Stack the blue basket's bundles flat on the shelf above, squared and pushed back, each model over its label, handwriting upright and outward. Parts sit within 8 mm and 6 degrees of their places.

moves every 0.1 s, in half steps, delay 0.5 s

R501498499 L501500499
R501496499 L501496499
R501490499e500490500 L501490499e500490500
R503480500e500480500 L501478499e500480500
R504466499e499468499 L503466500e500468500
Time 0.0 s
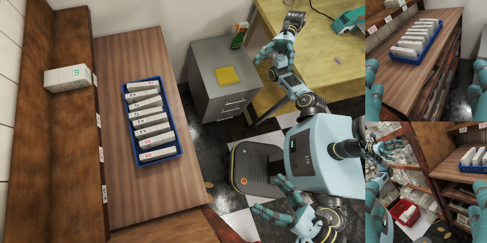C570 R591642371453518413421535550111t519434631i519566631m481566631r481434631e637703404 L566642245433537565574522563112t519566631i519434631m481434631r481566631e595684167

R504454499e499456499 L504454499e500456500
R503442497e500444500 L503444500e500444500
R501432499e501434504 L501434499e500434500
R501432499e503432506 L501432499e500432500
R501436499e501438504 L501436499e500436500
R501444499e500446500 L503444497e500444500
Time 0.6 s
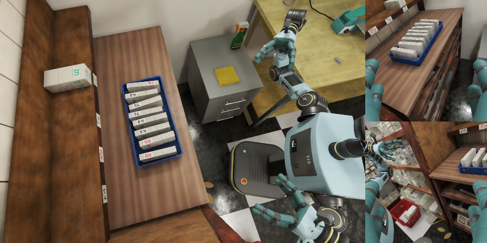C570 R591638371453518413421535550111t519434631i519566631m481566631r481434631e637699404 L566638245433537565574522564112t519566631i519434631m481434631r481566631e595680167

R501446499e500446500 L501446499e500448500
R501444499e500446500 L501444499e500446500
R501444499e500446500 L503444500e500446500
R503446500e500446500 L503446500e500446500
R503448500e500448500 L504448499e500450500
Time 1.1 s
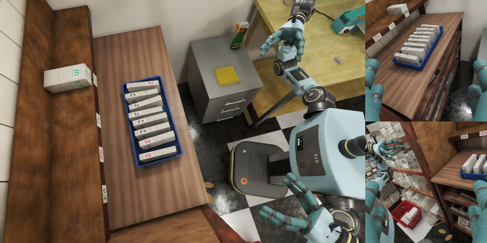C570 R591625371453519413421535550111t519434631i519566631m481566631r481434631e638686404 L566626245433537565574522563112t519566631i519434631m481434631r481566631e595667166

R501448499e500450500 L501448499e500450500
R501448499e500450500 L501448499e500450500
R501448499e500448500 L501448499e500450500
R501448499e499450499 L503448497e500450500
R504446499e500446500 L503446497e500448500
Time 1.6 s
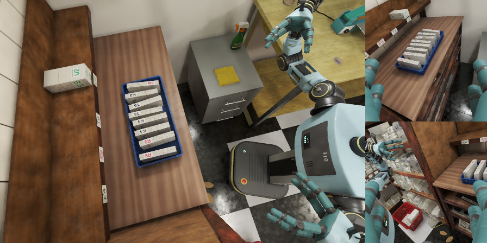C570 R591615371453518413421535550111t519434631i519566631m481566631r481434631e638675404 L566615245433537565574522563112t519566631i519434631m481434631r481566631e595656166

R503446497e500448500 L501446499e500448500
R503448497e500450500 L501448499e500450500
R501448499e500450500 L503448500e500450500
R501448499e500448500 L503448500e500450500
R503446500e500446500 L503446500e500446500
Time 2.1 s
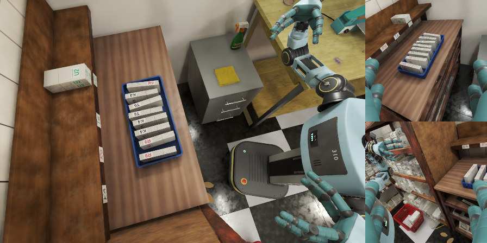C570 R591604371453518413421535550111t519434631i519566631m481566631r481434631e638665404 L566605244433537565574522564112t519566631i519434631m481434631r481566631e595646166

R503446500e500446500 L503446497e500448500
R503446500e499448499 L503448497e500450500
R501446499e499446499 L503446497e500448500
R503446497e499448499 L501448499e500448500
R503452497e499454496 L501452499e500454500
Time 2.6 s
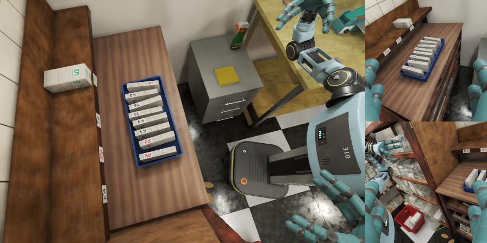C570 R591594371453518413421535550111t519434631i519566631m481566631r481434631e638655404 L566594245433537565574522563112t519566631i519434631m481434631r481566631e595636166

R503462497e499464496 L503462500e499464501
R501476499e499476496 L503476500
hold
hold
L503496497
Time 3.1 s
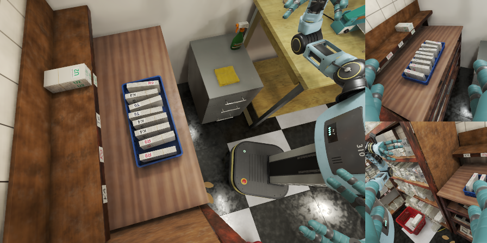C570 R591583371453518413421535550111t519434631i519566631m481566631r481434631e638644404 L566584244433537565574522564112t519566631i519434631m481434631r481566631e595626166

hold
hold
hold
R499498496497500497500t500504500i500496500m500496500r500504500 L501500501503500497500t500495500i500505500m500505500r500495500
R493500493492500491500t500512500i500488500m500488500r500512500 L498504504504502493500t500488500i500512500m500512500r500488500
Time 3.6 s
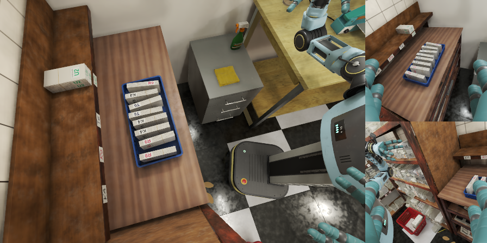C570 R591580371453518413421535550111t519434631i519566631m481566631r481434631e637642403 L566580245433537565574522563112t519566631i519434631m481434631r481566631e595623167

R475502482481498474500t500512500 L494514514513506482500t500488500i500512500m500512500r500488500
R457506472466498455500t500511500i500489500m500489500r500511500 L489526524522510468500t500489500i500511500m500511500r500489500
R433514461449498433500t500511500i500490500m500490500r500510500 L485538536534514452500t500489500i500511500m500511500r500489500
R415524453437500414500t500511500i500489500m500489500r500511500 L481546545543516438500t500489500i500511500m500511500r500489500
R407536453428504403500t500511500i500489500m500489500r500511500 L481550547549514427500t500489500i500511500m500511500r500489500
R404546453426506397500t500511500i500490500m500490500r500510500 L481550547552512421500t500489500i500511500m500511500r500489500
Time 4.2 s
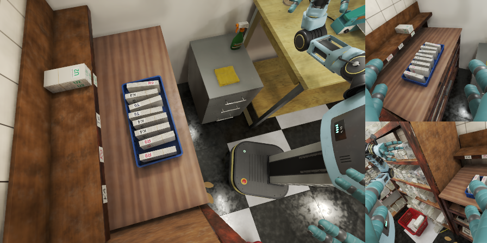C570 R590580370454517413423541548096t519444631i519557632m481557632r481443632e638642403 L565581245435538566575518563096t519556631i519443631m481443631r481557631e594623167

R407554459424510395500t500511500i500490500m500490500r500510500 L484550545552510418500t500489500i500511500m500511500r500489500
R411562463423512394500t500512500i500489500m500489500r500511500 L486550543551508417500t500488500i500511500m500511500r500489500
R415570467423514394500t500507499i500489499m500489499r500511499e537522493 L487550542550506413500t500495500i500511500m500511500r500489500
R420574470423516397500t500506499i500490499m500490499r500510499e541516494 L487550539548504411500t500495500i500505500m500505500r500495500
R426578473423516397500i500495500m500495500r500505500 L487548536549502408500t500499500
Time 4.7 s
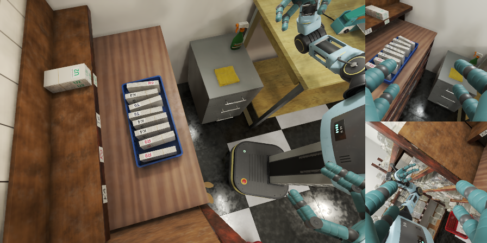C570 R574585361461504408461589521064t519461631i519542632m481542632r481458632e639644403 L562590254458538583578469554064t519539631i519459631m481459631r481541631e591635172

R431580476423518400500t500501500i500499500m500499500r500501500 L487546534549502408500t500494498i500507498m500507498r500493498
R437580479420518402500t500506499i500491498m500491498r500508498 L485546531549500405500t500499499i500502499m500502499r500498499
R443580480420520405500t500500501i500499500m500499500r500501500 L485546528547500404500i500502500m500502500r500498500
R447576481417520408500t500505499i500491498m500491498r500509498 L482546525546498403500t500502501e553568533
R453574481414520411500t500498501i500502501m500502501r500499501 L482546522546498403500
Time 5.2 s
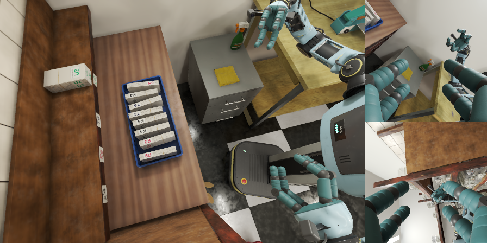C570 R556597355451489414530591471038t519473631i519528631m481528631r481472631e646648401 L559599263482524595543415530042t519528631i519470632m481470632r481530632e594651179

R455570481411520413500 L482546522546498403500
R458566482411520416500 L481546521546498403500
R460560480410520418500t500499500 L480548519546498403500
R462556480407522420500 L478548518546498403500
R464552479405524422500 L477548516546498403500
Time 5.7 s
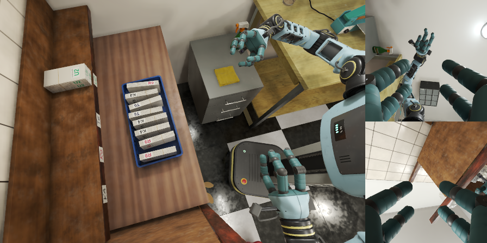C570 R544613351431483429566528430029t519477630i519522630m481522630r481478630e653646402 L556608269489500599480402498038t519527631i519473631m481473631r481527631e603665185

R467546479405524424500 L477548516547500404500
R468542478404524426500 L474550516549500405500
R470536476403526429500 L474552516550500407500e556524527
R473532474403526429500 L472552517551498408500e553520527
R474530469405528430500 L472554517551498411500e547518524
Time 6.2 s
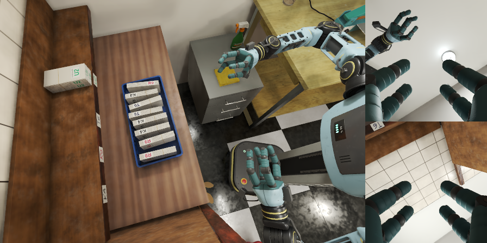C570 R535625347415488449549447431035t519474631i519526631m481526631r481475631e652638406 L551617273480477595424442470038t519528631i519473631m481473631r481527631e616674190

R479526465405528430500 L474554519553496413500e540514523
R482522463408530430500 L472556520554496414500e533510518
R487516463410530430500 L471558522555492418500e522506512
R493514463415532429500 L471558524557490420500
R500510465419536428500 L474558527555486424500
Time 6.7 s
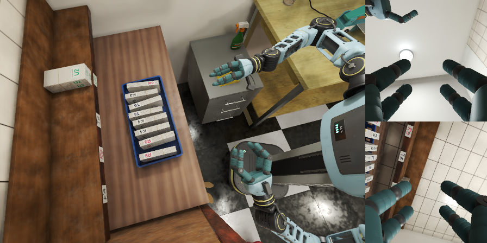C570 R528632344406506468501402481035t519474631i519526631m481526631r481475631e642637406 L545627277460464584408511462038t519528631i519473631m481473631r481527631e627678196

R505506465423538427500 L475560526555482427500
R513502464429540427500 L476564527551476431500
R520500465433542425500 L479566528548472434500e489516543
R531496469443544424500 L483566529543470435500e502522569
R536494472450542423500 L488562531540468438500e514524588
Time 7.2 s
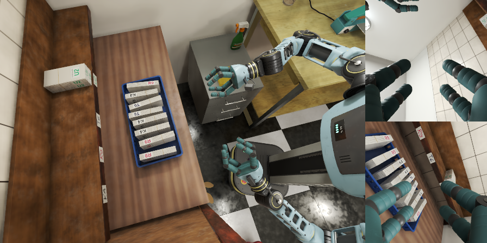C570 R525637337409535476458421544035t519474631i519526631m481526631r481475631e627647398 L538638281435464567434571474038t519528631i519473631m481473631r481527631e630680198

R540490476463538431500 L492554527534470446500e522522594
R539490480472532441500e442468467 L496544523528474454500e522516589
R532490487483524458500e461468484 L500532514520480468500e517510566
R520492492491516473500e479470498 L501518510512488481500
Re489482500 L501510504506492489500
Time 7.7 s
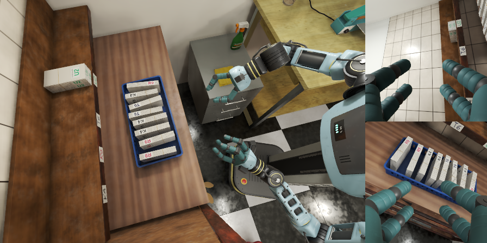C570 R529638331429567476449476583035t519474631i519526631m481526631r481475631e609649387 L533651286412480543476597496038t519528631i519473631m481473631r481527631e629682206

R506498497
L501500499
L503498497500500500500
hold
hold
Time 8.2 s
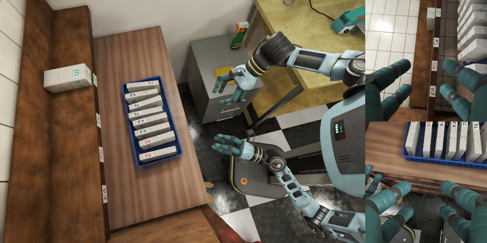C570 R535637328447582476460501592035t519474631i519526631m481526631r481475631e602643383 L532658289404495529497600508038t519528631i519473631m481473631r481527631e632684219

hold
hold
R503498497 L503498497
hold
hold
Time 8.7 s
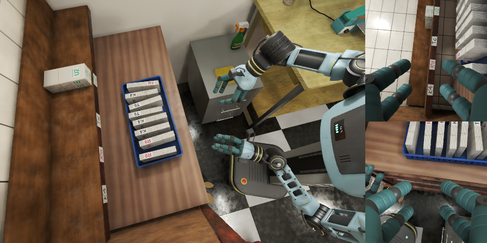C570 R535637328448582477460501592035t519474631i519526631m481526631r481475631e601643383 L532658289404496528498600508038t519528631i519473631m481473631r481527631e633685219

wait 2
B502499501
B509495503
B520490505
B530485508
B540481511
R496502504 B548477513
B554474515
B557472516
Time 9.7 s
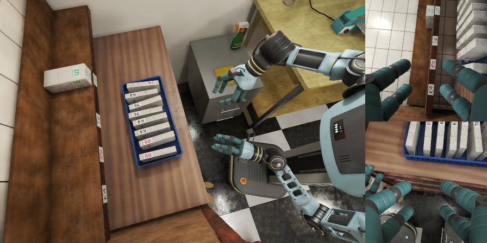C570 R532636329448582476460500591035t519474631i519526631m481526631r481475631e597643384 L529657290404496527498600508038t519528631i519473631m481473631r481527631e630685221

B560471517
B560471517
B559472516
B555474515
B549477514
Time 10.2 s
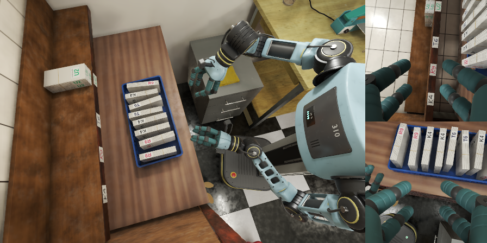C570 R506637338449582474455501589035t519474631i519526631m481526631r481475631e569643396 L505658299403496523498600508038t519528631i519473631m481473631r481527631e609685235

B541480512
B533484509
B524488506
B513493504
hold
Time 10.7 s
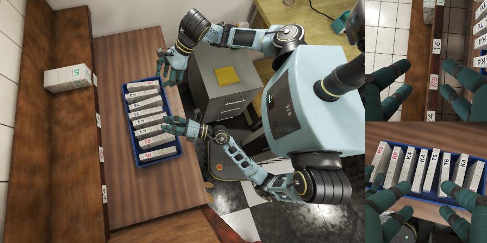C570 R473637348451582471450501587035t519474631i519526631m481526631r481475631e535643409 L474658309401496517498600508038t519528631i519473631m481473631r481527631e585685250

hold
hold
hold
hold
hold
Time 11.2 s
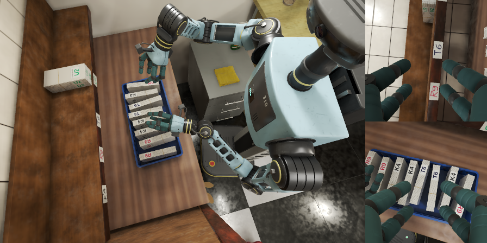C570 R464637350452582470448501586035t519474631i519526631m481526631r481475631e523643413 L466658311401496515497600508038t519528631i519473631m481473631r481527631e576685255

hold
hold
hold
hold
hold
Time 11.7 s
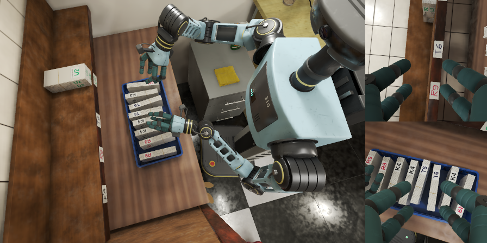C570 R464637350452582470448501586035t519474631i519526631m481526631r481475631e523643413 L466658311401496515497600508038t519528631i519473631m481473631r481527631e576685255

R502506490 L507500496493498501500
R502514476500502500500 L517502489481496504500
R501538442501506499500 L539508474454490507500
R499564408503512497500 L562516458429482512500
R497588377503516494500 L583522445403476516500
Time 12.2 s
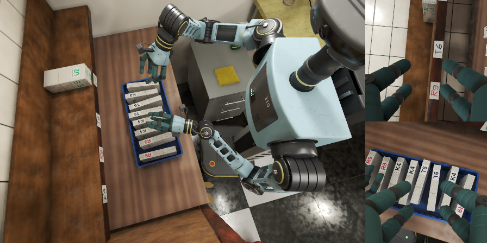C570 R465637350452582470448501586035t519474631i519526631m481526631r481475631e523643413 L466658311401496515497600508038t519528631i519473631m481473631r481527631e576685255

R501600357503518494500 L596526435386472519500
R503606347503518494500 L603526431376470520500e561470416
R507608343504518496500 L606526432373468520500e558462413
R511606345504520496500 L606528432375468521500e554456414
R517604345503520497500 L603528434378470521500
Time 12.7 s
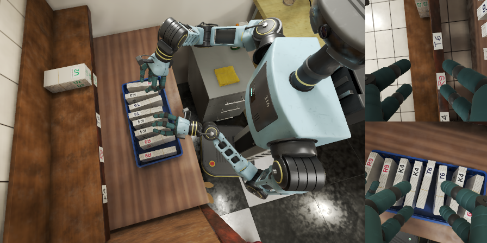C570 R464645338452583473453501588035t519474631i519526631m481526631r481475631e520646405 L474660306400495509493597475038t519528631i519473631m481473631r481527631e581684249

R520602348502518496500 L588522442395474519500
R522596354502518496500e510506373 L572518454413478515500
R520580375500514497500 L548510472444486511500
R518562404501512499500 L526506487467492506500
R512538442
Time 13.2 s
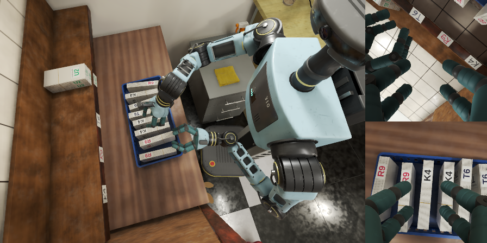C570 R465667308452586482465500594035t519474631i519526631m481526631r481475631e517652382 L494666292401485497496543410038t519528631i519473631m481473631r481527631e593676232

R507520472
hold
hold
hold
hold
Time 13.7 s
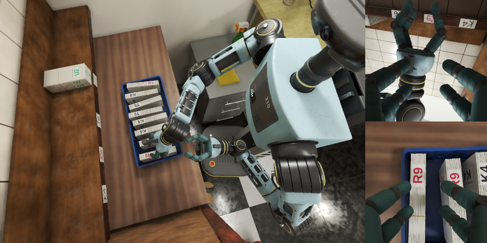C570 R468682285453588488474499597035t519474631i519526631m481526631r481475631e519652361 L504668286403476495504505400038t519528631i519473631m481473631r481527631e598671225

hold
hold
R503498506 L503500503
hold
hold
L503498503
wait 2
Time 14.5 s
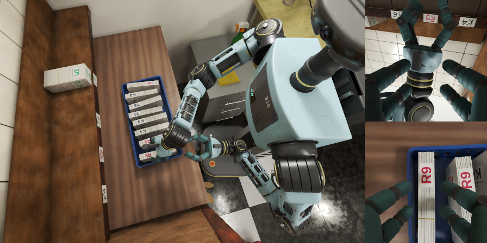C570 R468683283453587488475499597035t519474631i519526631m481526631r481475631e520652360 L504668286403476495504504400038t519528631i519473631m481473631r481527631e598671225

R501506501
R504516502
R504538502497502500500
R504556502
R503560500
R504552502t500505500i500495500m500495500r500505500
R501532501
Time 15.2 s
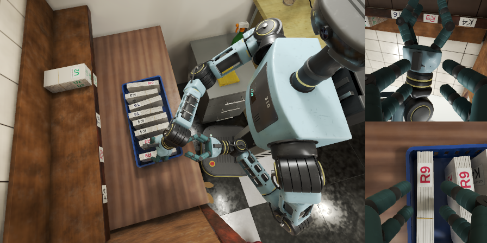C570 R468683284453587488475499597035t519474631i519526631m481526631r481475631e520653360 L504668286403476495504504400038t519528631i519473631m481473631r481527631e598671225

Rt500505500i500495500m500495500r500505500
R503506503t500505500i500495500m500495500r500505500
Rt500505500i500495500m500495500r500505500
Rt500504499i500493498m500493498r500507498
R501500501t500513495i500479492m500479492r500520492
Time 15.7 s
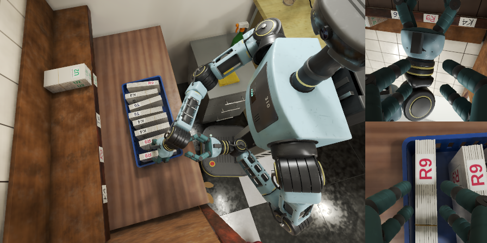C570 R469693283453587488476501597031t519477631i519524631m481524631r481477631e523657361 L504668286403476495504504400038t519528631i519473631m481473631r481527631e598671225

Rt500521490i500467483m500467483r500532483
Rt500523488i500465480m500465480r500535480
Rt500522489i500465480r500534481
hold
hold
hold
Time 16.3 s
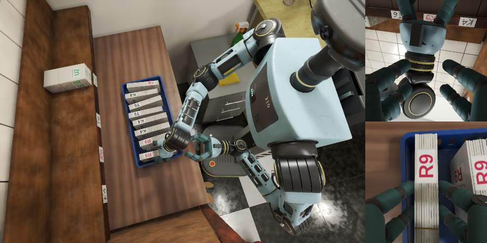C570 R469695283453587488476501597020t519482631i519519631m481519631r481482631e523657361 L504668286403476495504504400038t519528631i519473631m481473631r481527631e598671225

R501494501 L501498510499500501500
R501488501 L499494517496502504500
R501460501e487484501 L499490534493506510500
R503426503e480472499 L498484548488510514500
R503392503e473460495 L498480559485512516500
R503374506501496501500 L498478565481514518500
R505382517506484503500 L498478568481514518500
R509402536512468508500 L498478571481516518500
R515416568522440515500 L498476571481516518500
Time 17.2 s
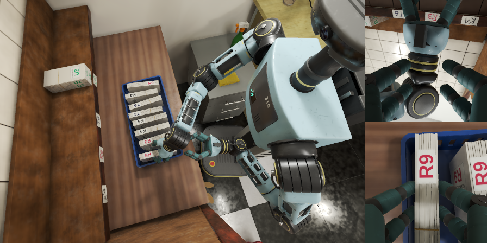C570 R469692283453587488476501597020t519482630i519519631m481519631r481482631e521655361 L504667289404473497502502400038t519528631i519473631m481473631r481527631e596672227

R518422598532414522500e472478619 L498478571480516519500
R524424620537394528500e478472649 L496478569480514519500
R527424631543384531500e489462664 L498478571480514519500
R528422633544380533500e506456664 L496476569481516518500
R528422633546380531500e520450659 L496476569481516518500
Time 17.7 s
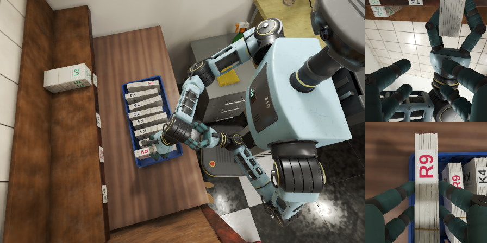C570 R469670286452587486466497594020t519482630i519519631m481519631r481482631e516649365 L503663302408463510494490401038t519528631i519473631m481473631r481527631e591677231

R528420633546378531500 L496476569482516519500
R526420634546378531500 L496478569482514519500
R525418632546378531500 L498478568482514519500
R525418632544378533500 L496476566481514518500
R525418630544378533500 L495476565481514518500
